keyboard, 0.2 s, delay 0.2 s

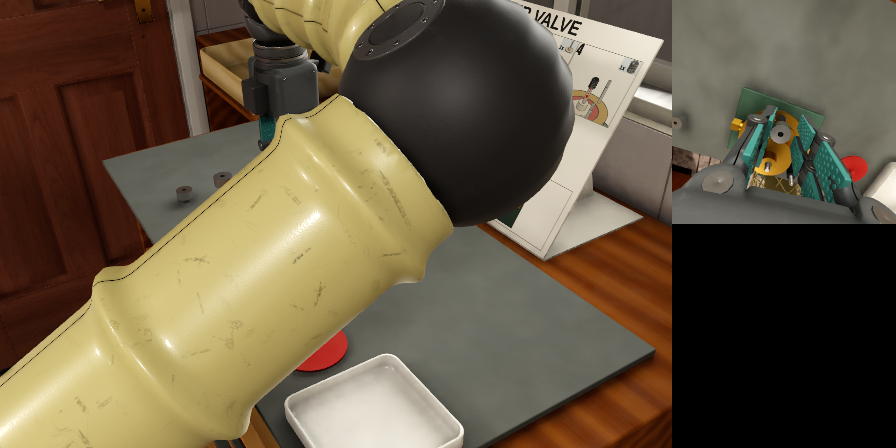R -78 405 778, -1 100 0, 55 1 -83, 31. Camera 1405, -2 53 85, 100 5 0

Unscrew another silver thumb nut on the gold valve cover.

> a1 e24 x1
